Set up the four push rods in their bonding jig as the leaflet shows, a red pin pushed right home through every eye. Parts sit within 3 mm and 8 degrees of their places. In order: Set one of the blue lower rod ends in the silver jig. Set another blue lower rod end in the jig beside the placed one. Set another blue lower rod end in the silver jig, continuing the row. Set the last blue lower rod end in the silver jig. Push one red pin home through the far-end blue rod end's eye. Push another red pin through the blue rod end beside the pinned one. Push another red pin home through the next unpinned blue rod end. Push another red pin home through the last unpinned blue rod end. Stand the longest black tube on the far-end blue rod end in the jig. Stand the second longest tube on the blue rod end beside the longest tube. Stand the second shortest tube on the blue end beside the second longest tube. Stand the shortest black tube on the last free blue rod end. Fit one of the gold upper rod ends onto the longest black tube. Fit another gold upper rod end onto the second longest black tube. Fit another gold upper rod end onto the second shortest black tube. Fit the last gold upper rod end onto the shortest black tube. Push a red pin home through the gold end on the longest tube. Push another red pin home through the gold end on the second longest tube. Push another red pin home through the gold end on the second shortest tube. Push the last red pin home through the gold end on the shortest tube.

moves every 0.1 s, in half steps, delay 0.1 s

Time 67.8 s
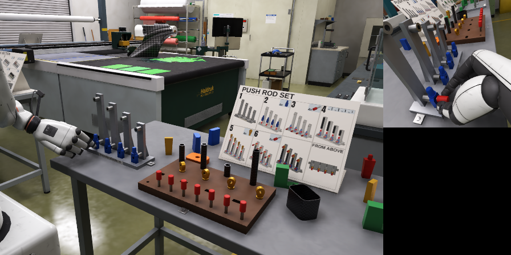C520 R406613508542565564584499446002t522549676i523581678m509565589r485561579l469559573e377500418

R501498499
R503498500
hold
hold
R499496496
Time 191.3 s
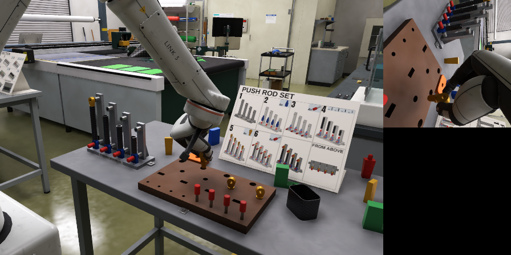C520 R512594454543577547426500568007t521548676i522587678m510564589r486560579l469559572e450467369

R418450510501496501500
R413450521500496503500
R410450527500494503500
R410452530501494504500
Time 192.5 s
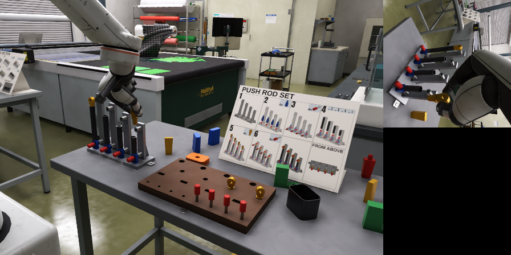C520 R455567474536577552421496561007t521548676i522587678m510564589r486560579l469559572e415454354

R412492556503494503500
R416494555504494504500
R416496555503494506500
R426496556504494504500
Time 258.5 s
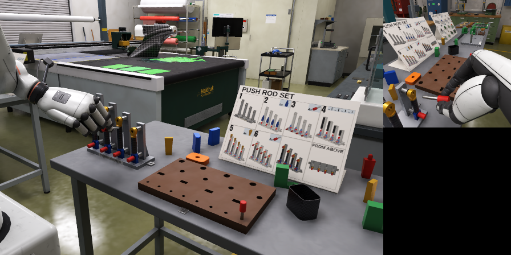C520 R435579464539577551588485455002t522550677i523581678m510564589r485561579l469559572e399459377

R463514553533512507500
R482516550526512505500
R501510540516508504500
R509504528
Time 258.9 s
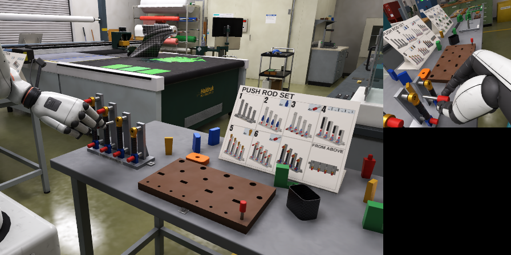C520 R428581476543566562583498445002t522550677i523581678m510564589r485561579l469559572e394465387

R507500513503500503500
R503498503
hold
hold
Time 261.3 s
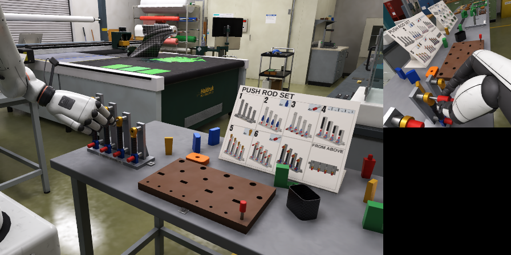C520 R433582486540565564585500447002t522550677i523581678m510564589r485561579l469559572e396467392

R516498518
R510498513
R506498506
hold
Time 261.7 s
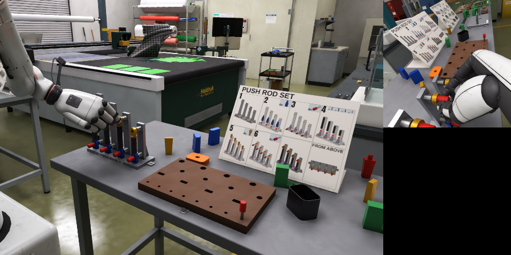C520 R436582491540565564585500447002t522550677i523581678m510564589r485561579l469559572e397469395

R498496493
R496496490
R497498492
hold
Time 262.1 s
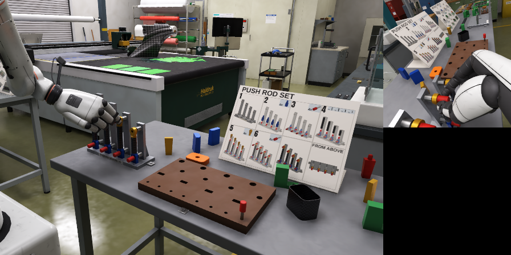C520 R436582490540565564585500447002t522550677i523581678m510564589r485561579l469559572e397468394

hold
Rt502511497i502489497
Rt501504499i501496499
Rt500499500i500501500
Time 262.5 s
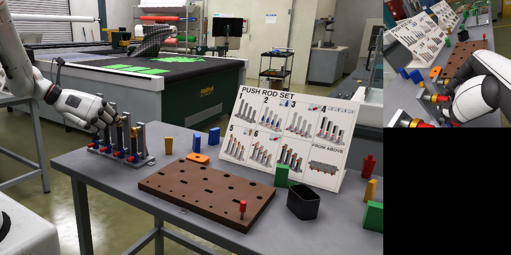C520 R436582490540565564585500447002t522550677i523581678m510564589r485561579l469559572e397468394

Rt500499500
Rt500498500i499502500
Rt500498500i499502500
Rt500495500i499506500m500499502r500499502l500499502
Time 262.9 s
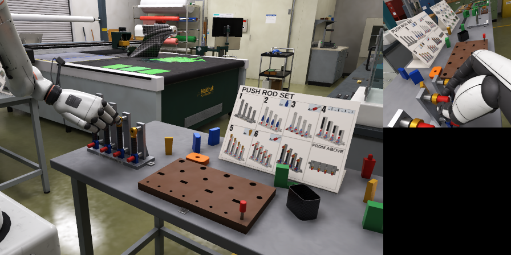C520 R436582490540565564585500447005t521547677i522583679m510564589r485561579l469559572e397468394

R494490489t500491500i499511500m500500503l500500504
R485476472t500488500i499514500m499498509r500497508l500499505
R484464454500496500500m499499506r500498505l502497508
R495464442496492501500m500499509r501496506
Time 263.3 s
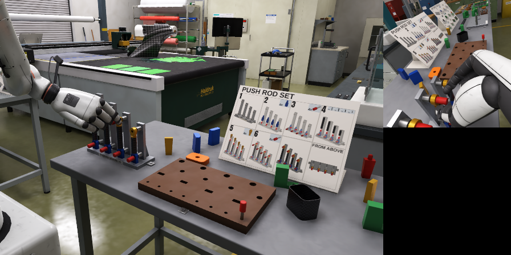C520 R434579488540565564585500447020t521538677i521594678m509563593r486559583l468559576e396467392

R525478437490486504500m500500508r500498505l501499503
R561502440480478506500l500500503
R587518442476474507500r500500503
R595522439475474506500m500500502r500501502
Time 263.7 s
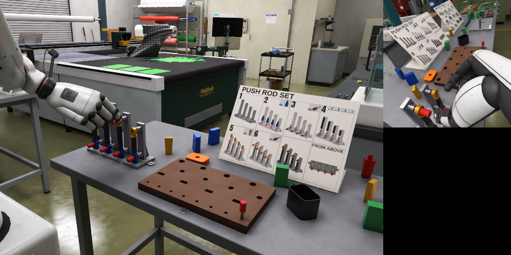C520 R439576475531571563590498457026t521533677i521600679m509562604r486556591l469556583e402459377

R592518439477476503500r500501502
R594516438477478500500
R594512438476478499500l501499500
R592510436476478496500
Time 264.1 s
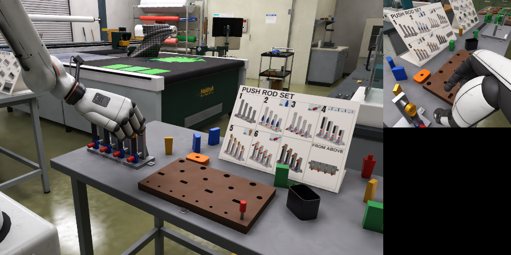C520 R458581462517582554597496476026t521533677i521600679m509562605r486557593l469556584e409455363

R592508436474478492500
R591508438472476489500
R591508441469476486500
R591508441467474482500
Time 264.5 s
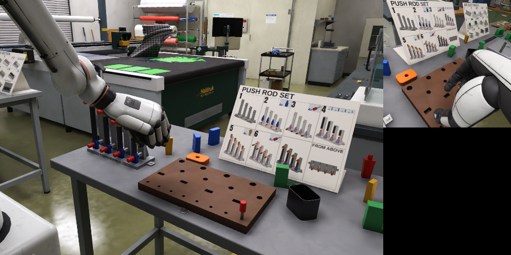C520 R477584449510591540599490497026t521533677i521600679m509562605r486557593l470555584e412454356

R585508444467474482500
R580508447464472482500
R576508451464472482500
R573506454466474481500
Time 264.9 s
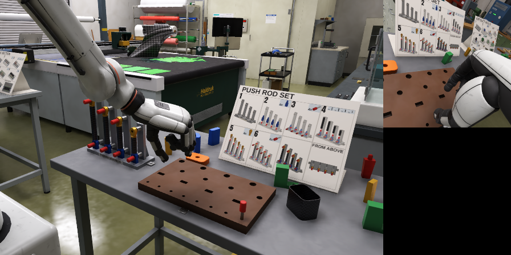C520 R496587435514597519596482522026t521533677i521600679m509562605r486557593l470555584e416454356

R567506457464474479500
R564508457463472481500
R562508459464472482500
R560510461464472482500
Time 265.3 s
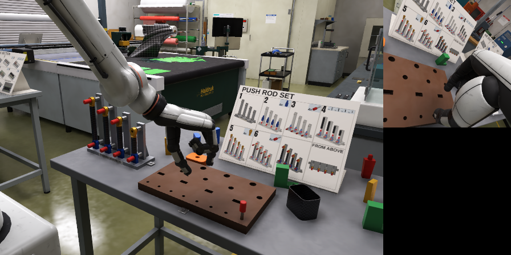C520 R511589425525597497586480548026t521533677i521600679m509562605r486557593l470555584e421455358

R556510462464472482500
R557510461463472484500
R555508461464474485500
R553508462464474485500
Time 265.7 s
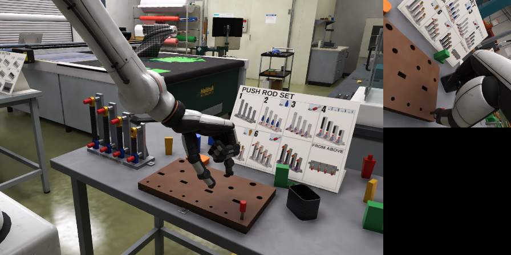C520 R524591415538590478570487570026t521533677i521600679m509562605r486557593l470555584e428457361

R546508467469476486500
R535508473474480489500
R521504481484488493500
R508500491493494496500
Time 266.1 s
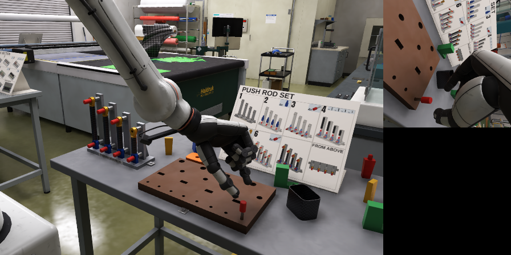C520 R535593407551579466556500583026t521533677i521600679m509562605r486557593l470555584e434458363

hold
hold
hold
hold
hold
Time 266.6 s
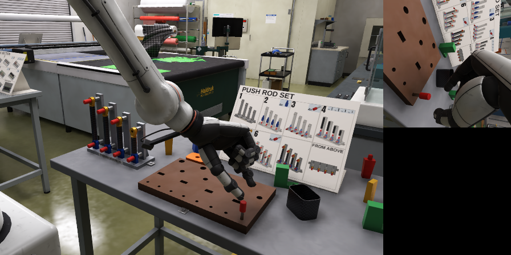C520 R537593406554577465553501585026t521533677i521600679m509562605r486557593l470555584e434459363

R497498500
hold
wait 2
R499520501t500506500i500493500
R499540501
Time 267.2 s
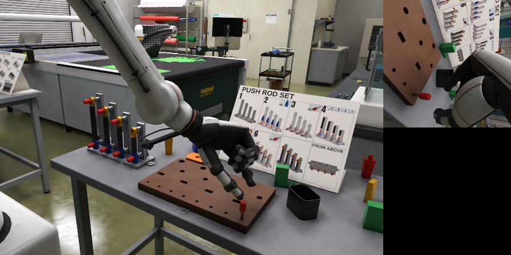C520 R536593406554577465553501585026t521533677i521600679m509562605r486557593l470555584e434459363

R500546500t500506500i500493500
R499538499t500505500i501492500
R499532499t500505500i501492500
R497526500t500505499i501492499
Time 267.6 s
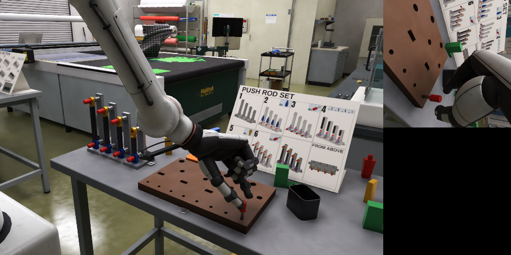C520 R536602407554577465554502584015t521541677i522591679m509562606r486557593l470555584e441462367

R499514499t500505500i501493500
R499504499t499505500i500494500
Ri500494500
Rt500501499i500497499
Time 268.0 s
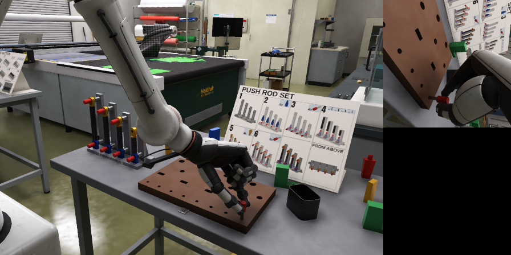C520 R536606407554577465553501585004t521546677i523582679m509562606r486557593l470555584e443464369

Rt501506498i501492497m500500498r500500499l500501499
Rt502512497i502488496m500499495r500500496l501500496
Rt501515496i502486495l501501496
Rm500500495r500500496l501501496
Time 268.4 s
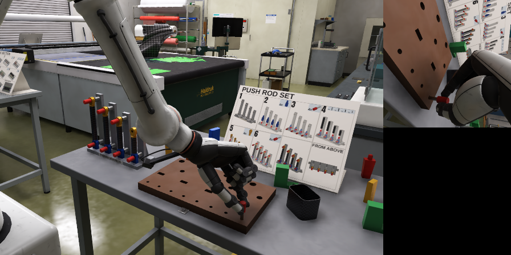C520 R536606407554577465553501585003t521547677i523580678m509562603r486557592l470556583e443464369

Rt501515496i502486495m500500495r500500496l501501496
Rr500501496
Rm500500496r500501496l500501497
Rm500500496r500501496l500501497
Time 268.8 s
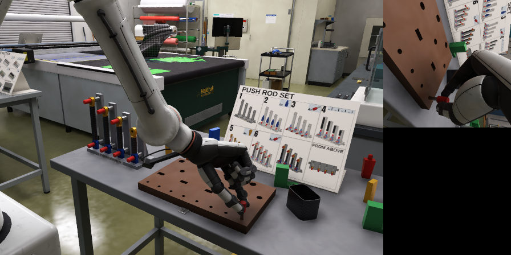C520 R536606407554577465553501585002t521548677i523579678m509561597r486557586l470557578e443464369

hold
R499496499m500500496r499501497l500501497
R499484499
R499468499m500501497r499502498
